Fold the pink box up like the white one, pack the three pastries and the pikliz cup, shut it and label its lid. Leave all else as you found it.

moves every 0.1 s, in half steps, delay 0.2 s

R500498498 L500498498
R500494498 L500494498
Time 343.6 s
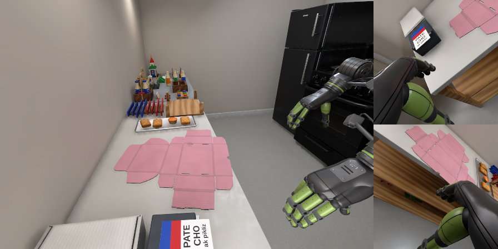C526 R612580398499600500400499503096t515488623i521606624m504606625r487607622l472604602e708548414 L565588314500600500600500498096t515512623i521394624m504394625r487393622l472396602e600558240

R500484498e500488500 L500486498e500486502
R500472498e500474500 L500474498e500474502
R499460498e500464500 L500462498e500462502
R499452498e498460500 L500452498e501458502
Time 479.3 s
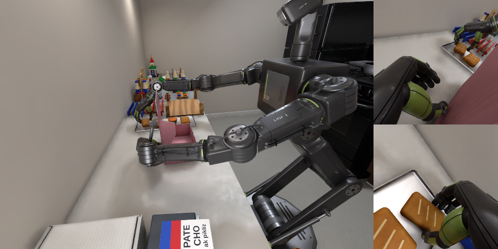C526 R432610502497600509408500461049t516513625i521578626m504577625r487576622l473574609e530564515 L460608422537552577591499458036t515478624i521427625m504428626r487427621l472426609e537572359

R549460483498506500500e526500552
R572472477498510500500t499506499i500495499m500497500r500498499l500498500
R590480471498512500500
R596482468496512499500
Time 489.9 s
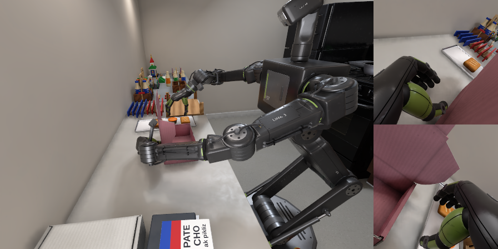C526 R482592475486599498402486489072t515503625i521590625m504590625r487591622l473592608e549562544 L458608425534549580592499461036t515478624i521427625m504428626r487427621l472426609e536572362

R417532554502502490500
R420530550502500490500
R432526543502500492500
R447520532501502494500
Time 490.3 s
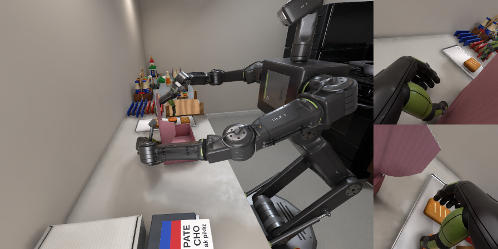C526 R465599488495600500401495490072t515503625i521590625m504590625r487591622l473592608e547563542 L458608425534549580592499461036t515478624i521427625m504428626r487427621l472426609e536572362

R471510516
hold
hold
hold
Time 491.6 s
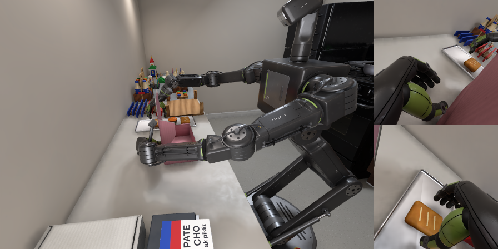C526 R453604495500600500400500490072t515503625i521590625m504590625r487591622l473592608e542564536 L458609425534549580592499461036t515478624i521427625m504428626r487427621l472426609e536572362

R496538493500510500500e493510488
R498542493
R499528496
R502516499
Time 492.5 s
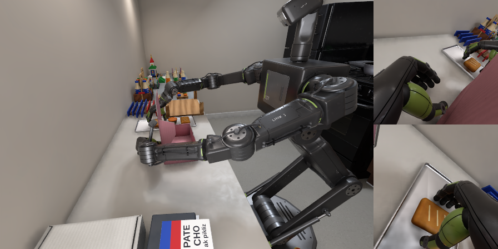C526 R452613494500600500400500495072t515503625i521590625m504590625r487591622l473592608e542567535 L458609425534549580592499461036t515478624i521427625m504428626r487427621l472426609e536572362

Rt500511500i500487500m500488500r500489500l500488501
Rt500511500i500487500m500488500r500489500l499489500 L504496499
Rt500510500i500495500m500493500r500490499l499494499
Rt500499500i499500500m500501500l499498499
Rt500504500i500498500m500501500r500499500
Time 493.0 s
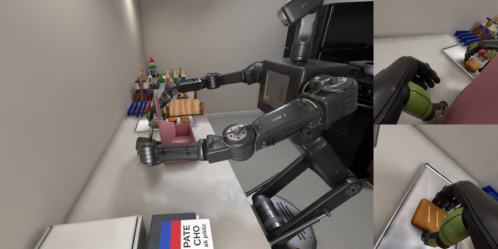C526 R452613494500600500400500495053t515511625i521579625m504580625r487581622l473579610e542567535 L458609425534549580592499461036t515478624i521427625m504428626r487427621l472426609e536572362

Rt500505499m501500500l500499500
Ri500497500m501498500r501499500l500499500
Rt500505500i500496500m500497500l500498500
Rt500505500i500495500m500497500l500497500
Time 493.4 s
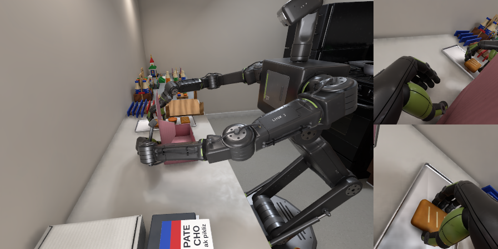C526 R452613494500600500400500495052t515512625i521579625m504580625r487579622l472577609e542567535 L458608425534549580592499461036t515478624i521427625m504428626r487427621l472426609e536572362

Rt500506500
hold
Rr500498500
R502482499
R503454497
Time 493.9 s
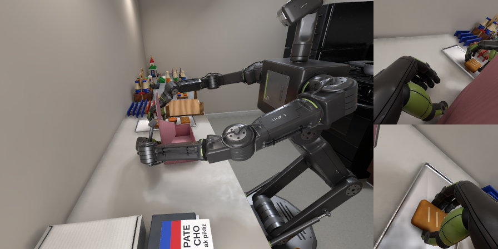C526 R452613494500600500400500495049t515513625i521577626m504578625r488578622l472574609e542567535 L458608425534549580592499461036t515478624i521427625m504428626r487427621l472426609e536572362

R512436493
R528440488
R548452479t500507499i500496499m500498499r500498500l500498500
R570460468500498500500
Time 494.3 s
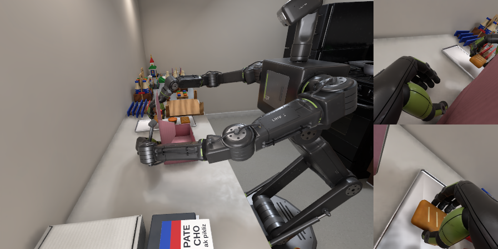C526 R453604493500600500400500495049t516513625i521577626m504577625r488577622l472574609e542564536 L458609425534549580592499461036t515478624i521427625m504428626r487427621l472426609e536572362

R583466463500496500500
R588470462
R589470458500496498500e516486518
R588470454500496498500e509484513
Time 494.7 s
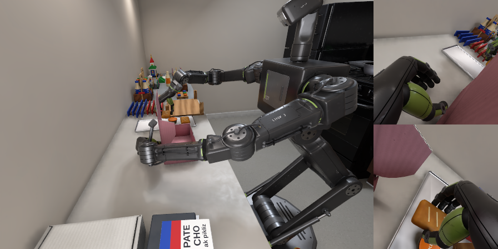C526 R469596487499600500400499493047t516514624i521576625m504577625r488576622l472573609e546562541 L458608425534549580592499461036t515478624i521427625m504428626r487427621l472426609e536572362

R577476445500496498500
R560484432
R537490418500496500500
R515500405
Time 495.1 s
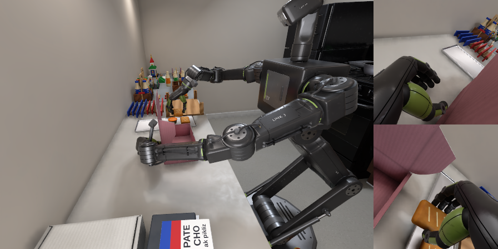C526 R486591477500600501400500491046t516515624i521576625m504577625r488576622l472572609e548559544 L458608425534549580592499461036t515478624i521427625m504428626r487427621l472426609e536572362

R502506400
R499506397499498498500t500505500r499498499
R498506407e453502423
R498504425
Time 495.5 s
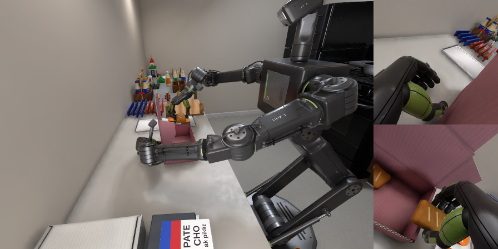C526 R488591456500600501401500489046t516515624i521576625m504577625r488576622l472572609e538561531 L458609425534549580592499461036t515478624i521427625m504428626r487427621l472426609e536572362

R500502451
R501500478
R501498496500500502500
hold
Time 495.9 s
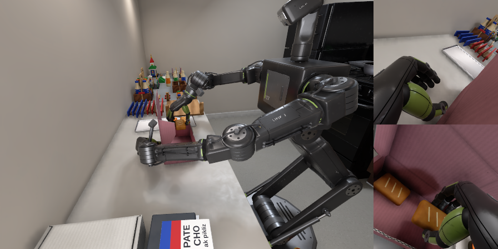C526 R488592442501600500401501488046t516515624i521576625m504576625r487575621l472572609e530562518 L458609425534549580592499461036t515478624i521427625m504428626r487427621l472426609e536572362

hold
R502498500
hold
R501498502
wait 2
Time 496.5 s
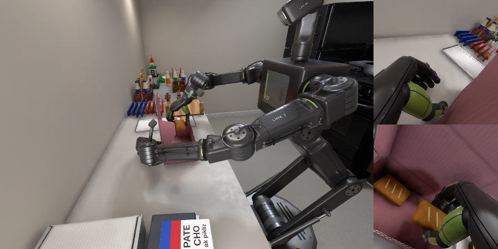C526 R488592442500600500401500488046t516515624i521576625m504576625r487575621l472572609e530562517 L458609425534549580592499461036t515478624i521427625m504428626r487427621l472426609e536572362

hold
R490524498500500510500
R478552497499500520500
R476564496497500522500
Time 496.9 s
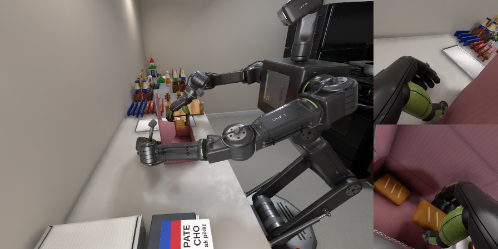C526 R487593442499600500401499488046t516515624i521576625m504576625r487575621l472572609e530562518 L458608425534549580592499461036t515478624i521427625m504428626r487427621l472426609e536572362

R482562498497500520500
R492554498499500514500
R500540498e508518502
R502520499
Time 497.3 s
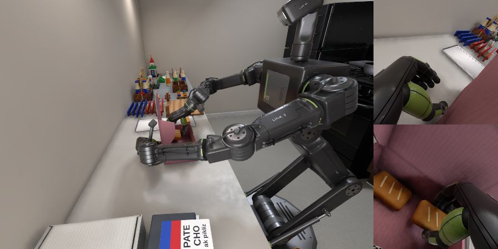C526 R482607442485599499402485488046t516515624i521576625m504576625r487575621l472572609e533571519 L458609425534549580592499461036t515478624i521427625m504428626r487427621l472426609e536572362

hold
R502498499
hold
Rt499505500i499496500m500499501r501499500
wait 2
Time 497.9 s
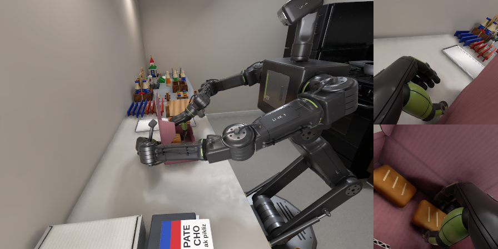C526 R482611442483599499402483489046t516515624i521576625m504576625r487575621l472572609e534573519 L458608425534549580592499461036t515478624i521427625m504428626r487427621l472426609e536572362

R502496499
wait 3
Rt500503500i500499500
Rt500499500i500500501r500500501
Rt500498500i500502500m500502500r500502500l500502500
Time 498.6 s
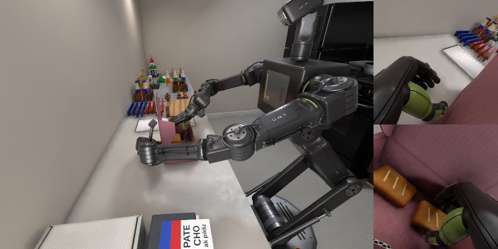C526 R482611442483599499402483489046t515514625i520575625m504576626r488576621l472572609e534573519 L458609425534549580592499461036t515478624i521427625m504428626r487427621l472426609e536572362

Rt500496500i500504500m500505500r500505500l500505500
Rt500492500i500510500m500510500r500510500l500514500
Rt500495500i500508500l501511500
hold
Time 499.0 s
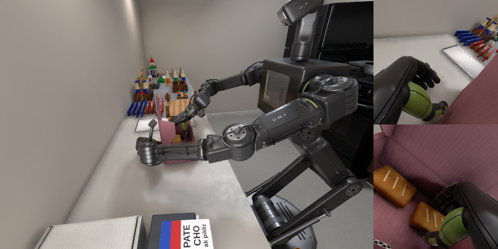C526 R482611442483599499402483489051t515512625i521577626m504578626r488578622l473575609e534573519 L458608425534549580592499461036t515478624i521427625m504428626r487427621l472426609e536572362

Rt500501500l500502500
R502498500499500506500l499502500
R502500500498500518500l499502500
R503500503498500524500
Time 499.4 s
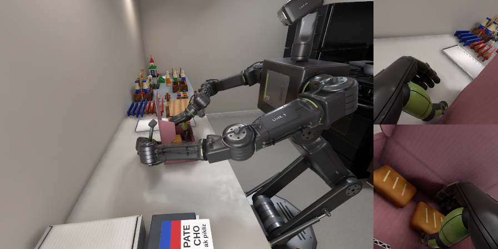C526 R482611442483599499402483489064t515507625i521585626m504586626r488586622l473586609e534573519 L458608425534549580592499461036t515478624i521427625m504428626r487427621l472426609e536572362

R503498503497500522500
R502498500498500518500
R500496500498500516500
R498496500497500520500
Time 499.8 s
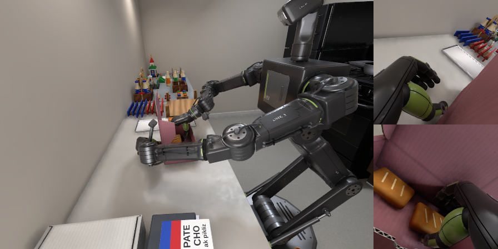C526 R481611442469595497406469489063t515508625i521585626m504586626r488586622l472588609e537576521 L458608425534549580592499461036t515478624i521427625m504428626r487427621l472426609e536572362

R496494499498498526500
R497492497497498528500
R494492499496500526500e506510501
R492494498496500524500
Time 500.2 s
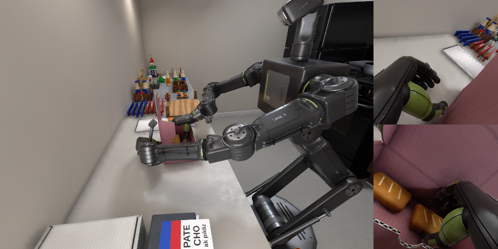C526 R480610442455589495412454489063t515508625i521585626m504586626r488586622l472588609e539579522 L458608425534549580592499461036t515478624i521427625m504428626r487427621l472426609e536572362

R492494498498500524500
R500482500499500512500
R512456501499502494500
R522436503503502480500
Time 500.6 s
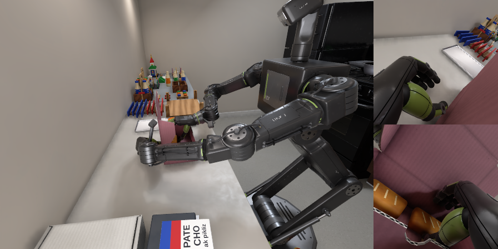C526 R477609442439579493422439490063t515508625i521585626m504586626r488586622l472588609e540582523 L458609425534549580592499461036t515478624i521427625m504428626r487427621l472426609e536572362

R532432504505500472500e477450502
R534438502505500472500e477450501
R529450501504500476500
R518468500502500482500
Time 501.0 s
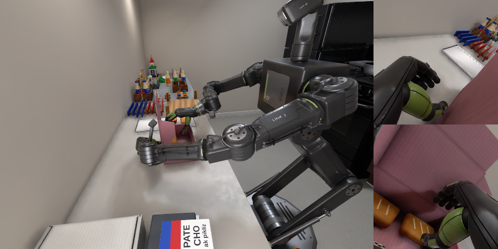C526 R482598442449586494415448490063t515508625i521585626m504586626r488586622l472588609e537575523 L458608425534549580592499461036t515478624i521427625m504428626r487427621l472426609e536572362

R510486500
hold
hold
hold
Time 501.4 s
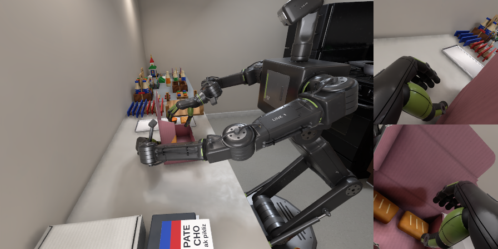C526 R486591443460592496409460489063t515508625i521585626m504586626r488586622l472588609e535570523 L458609425534549580592499461036t515478624i521427625m504428626r487427621l472426609e536572362

hold
R502498515504488499500t500493500i500508500m500507500r500508500l500507498
R503496532509474498500t500481499i500519499m500519500r500516500l500514494
R502494542511468499500
R504494542511466497500m500510499r500510499l500508496
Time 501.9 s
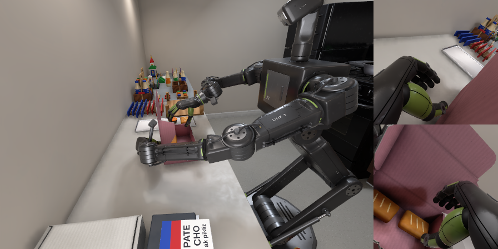C526 R487591444461592496409460486067t515506625i521588626m504588626r488588622l472590609e536569525 L458609425534549580592499461036t515478624i521427625m504428626r487427621l472426609e536572362

R504494542511464497500r500505499
R504494542511464497500r500503500
R504496544514464495500
R504496544514464495500
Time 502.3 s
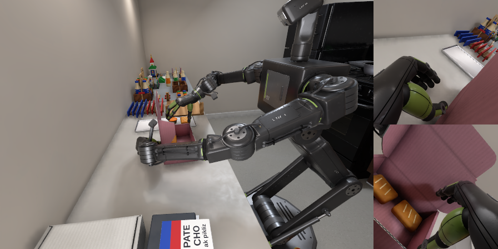C526 R487590453464593494416464460096t515489623i521604625m504605625r487604621l472604603e545563539 L458608425534549580592499461036t515478624i521427625m504428626r487427621l472426609e536572362

R504496542511464497500
R502496542511466497500
R504498544513466497500
R505500545513464497500
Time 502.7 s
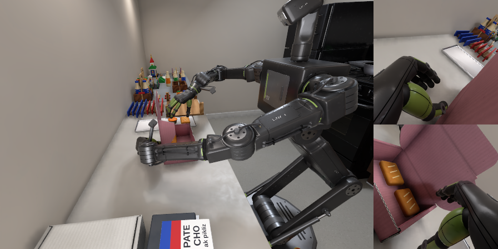C526 R488590462468595493429472435096t515489623i521604625m504605625r487605622l472604603e554557549 L458608425534549580592499461036t515478624i521427625m504428626r487427621l472426609e536572362

R507504545513464497500
R511510548512464495500
R514518553512464495500
R515524557513464497500
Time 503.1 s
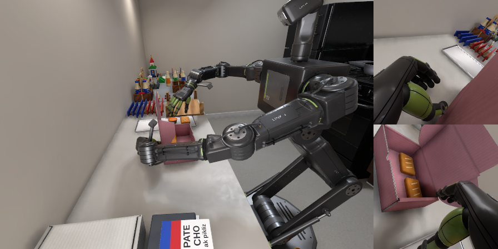C526 R488590473472596494448480417096t515489623i521604625m504605625r487605622l472604603e561552554 L458608425534549580592499461036t515478624i521427625m504428626r487427621l472426609e536572362

R517526558513462497500
R519528558513462497500
R519528558513464497500
R517528558511466497500
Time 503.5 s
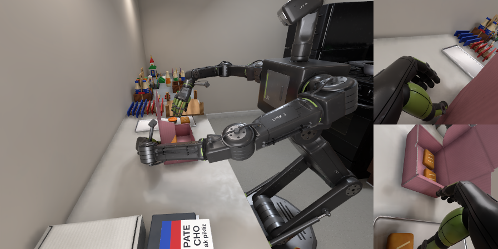C526 R491596486476597496472489405096t515489623i521604625m504605625r487605622l472604603e565553557 L458608425534549580592499461036t515478624i521427625m504428626r487427621l472426609e536572362

R514524551511470497500
R511518538509476498500e496494499
R508508518504486499500e496492499
Re498498500
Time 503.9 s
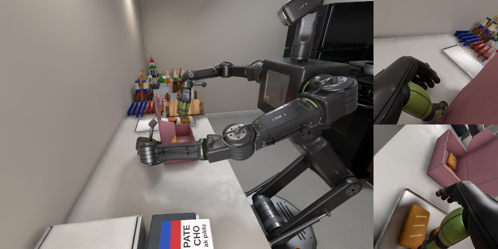C526 R494602498479598499497498400096t515489623i521604625m504605625r487605622l472604603e567554557 L458608425534549580592499461036t515478624i521427625m504428626r487427621l472426609e536572362

R502498499
hold
R500500498
R499518496502498500500
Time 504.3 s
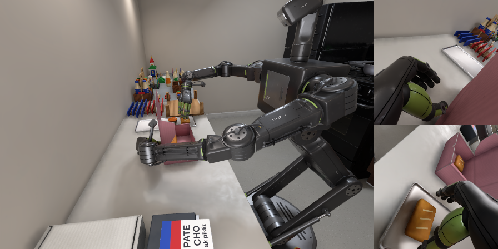C526 R495603501479598499503500400096t515489623i521604625m504605625r487605622l472604603e567553558 L458608425534549580592499461036t515478624i521427625m504428626r487427621l472426609e536573362

R499536496502494500500
R499540496
R500532498
R503518497
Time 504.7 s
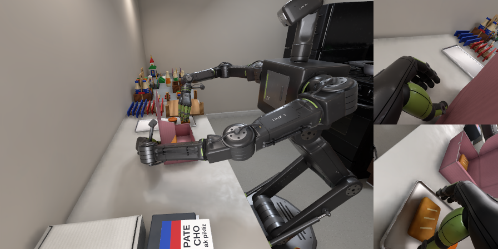C526 R494609501480598499505501400096t515489623i521604625m504605625r487605622l472604603e566554557 L458608425534549580592499461036t515478624i521427625m504428626r487427621l472426609e536573362

hold
hold
hold
Rt500516501i500488501m500488500r500489500l500491504
hold
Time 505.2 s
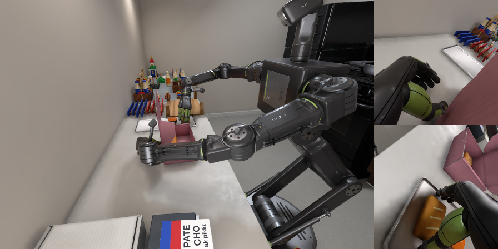C526 R494612500479598499505501400096t515489623i521604625m504605625r487605622l472604603e566556556 L458608425534549580592499461036t515478624i521427625m504428626r487427621l472426609e536573362

Ri500489500m500488500r500489500l500493503
Rt500501501i500502500m500502500r500497500l500499501
Rt500504501i500502501m500502500r501500500
Rr500501500
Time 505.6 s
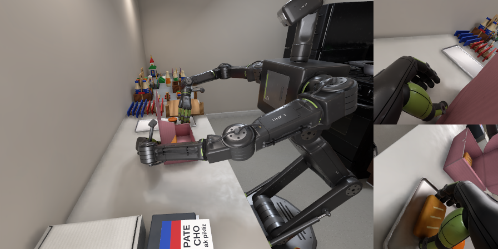C526 R494612500479598499505501400080t515499624i521595625m504595625r487595622l472595607e566556556 L458609425534549580592499461036t515478624i521427625m504428626r487427621l472426609e536573362

Rt500507500i500497500m500497500l500497501
Rm500497500
hold
Rr500499500
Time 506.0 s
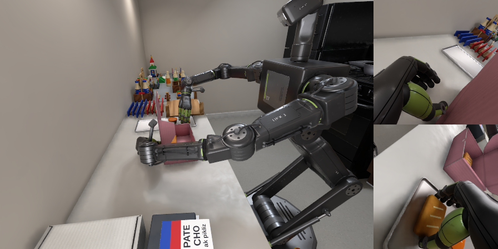C526 R494612500479598499505501400081t516501625i521597626m504597625r487596622l472594607e566556556 L458608425534549580592499461036t515478624i521427625m504428626r487427621l472426609e536573362

Ri500497500m500497500l500499501
R502480499t499505500
R501450496
R498430485
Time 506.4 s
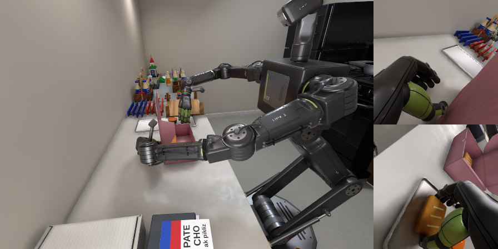C526 R494612500479598499505501400078t516502624i521595625m504596625r487596622l472592608e566556556 L458608425534549580592499461036t515478624i521427625m504428626r487427621l472426609e536573362

R496432468500498500500t500506500i500496500m500496500l500499500
R491438446500496500500
R488444425500494500500
R489452411500494500500
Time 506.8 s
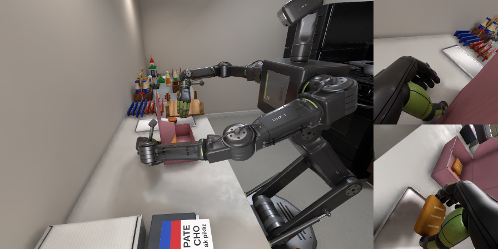C526 R493599496479598499507500400076t515503624i521594625m504595625r487595622l473591609e564553556 L458608425534549580592499461036t515478624i521427625m504428626r487427621l472426609e536573362

R495464404500496500500e444488461
R500476399500496500500
R507490399
R511500398t501507501i500496501m500496500l500498501
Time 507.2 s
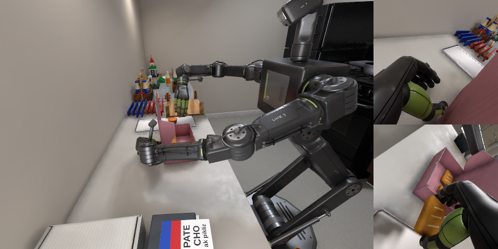C526 R491590476480598498510500401075t515503624i521593625m504594625r487595622l473591608e553551549 L458608425534549580592499461036t515478624i521427625m504428626r487427621l472426609e536572362

R513502396
R513504398500498502500e450496444
R513504398e453494441 Le497494503
R513502396e454494437
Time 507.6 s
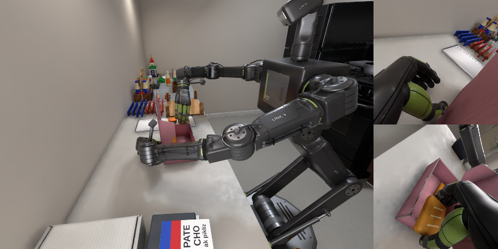C526 R493590454480598498511500401074t516504625i521593626m504593625r487595622l473589609e542551539 L458609425534549580592499461036t515478624i521427625m504428626r487427621l472426609e536572362

R513502396 Le498494508
R512506408
R510500424
R508502451
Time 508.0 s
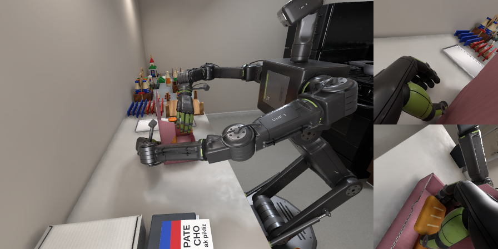C526 R495592432480598498512501401073t516505625i521593626m504593625r487595622l473589609e532550525 L458608425534549580592499461036t515478624i521427625m504428626r487427621l472426609e536572362

R505498479t499505500
hold
hold
hold
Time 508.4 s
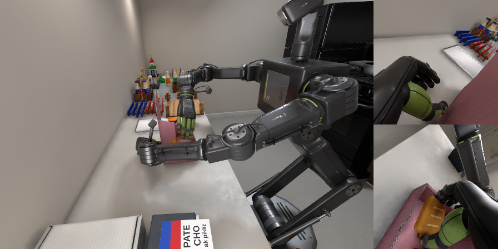C526 R496592423480598498512500401072t516505625i521592626m504593625r487595622l473589609e528549516 L458609425534549580592499461036t515478624i521427625m504428626r487427621l472426609e536572362

hold
R497528495
R494560492
R494572492
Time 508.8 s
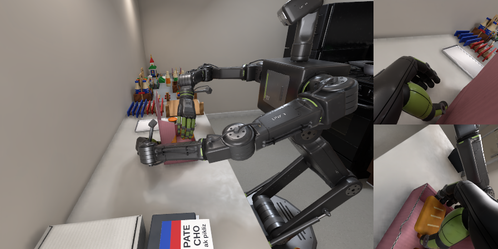C526 R496593423480598498512500401072t515505625i521592626m504593625r487595622l473589609e528549516 L458608425534549580592499461036t515478624i521427625m504428626r487427621l472426609e536572362

R496566493
R499554496
R502542499
R504522501
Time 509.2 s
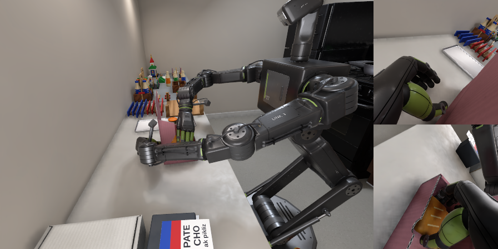C526 R494608421480598498512500401072t515505625i521592626m504593625r487595622l473589609e528557514 L458609425534549580592499461036t515478624i521427625m504428626r487427621l472426609e536572362

hold
hold
Rt500504500m500498500
Rt500501500i500499500m500499500
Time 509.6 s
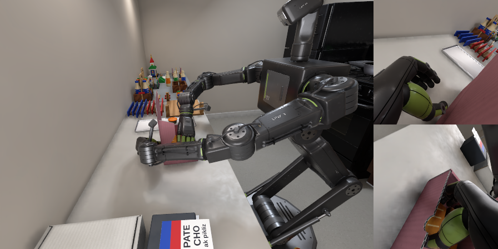C526 R495613421480598498512500401072t515505625i521592626m504592625r487595622l473589609e528560514 L458608425534549580592499461036t515478624i521427625m504428626r487427621l472426609e536572362

Rt500499500i500501500m500501500r500501500l500501500
Rt500497500i500504500m500504500r500504500l500503499
Rt500495500i500506500m500506500r500506500l500505498
Rt500491500i500507500m500508500l500508497
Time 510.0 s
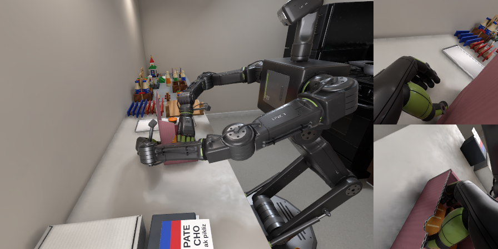C526 R495613421480598498512500401074t515504625i521593626m504593625r487596622l473590609e528560514 L458608425534549580592499461036t515478624i521427625m504428626r487427621l472426609e536572362

Rt500492500i500503500m500508500r500502500
Rl499507497
R502494499l499505498
R502478499i500501500
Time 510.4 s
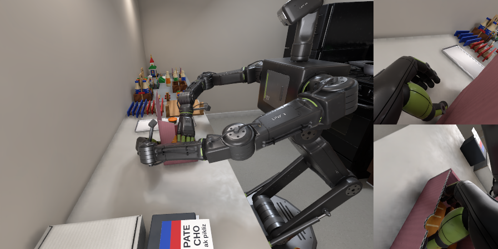C526 R495613421480598498512500401092t515494625i521600626m504602626r487601622l473597606e528560514 L458608425534549580592499461036t515478624i521427625m504428626r487427621l472426609e536572362

R502458499
R503438505
R506426510m500500499e498462508
R505430512m500498500e501462513
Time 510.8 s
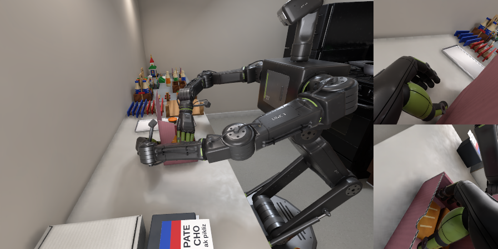C526 R495607421480598498512500401093t515494625i521601626m504603625r487601622l472599605e528558514 L458608425534549580592499461036t515478624i521427625m504428626r487427621l472426609e536572362

R505444512m500497500
R504468507
hold
hold
